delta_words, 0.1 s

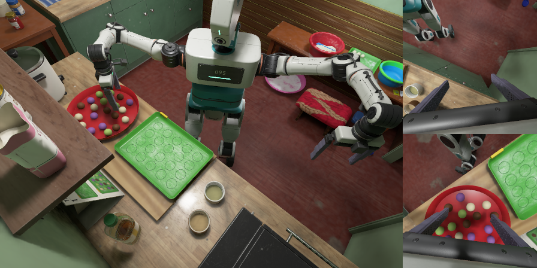R -382 843 734, 1 100 0, 13 0 -99, 128. L 504 718 360, 0 100 0, 99 0 -12, 128. Base. Camera 989, 3 85 53, 100 -4 0

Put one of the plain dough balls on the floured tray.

R right 2 down 7 near 4 cw 1 L right 0 B500500500
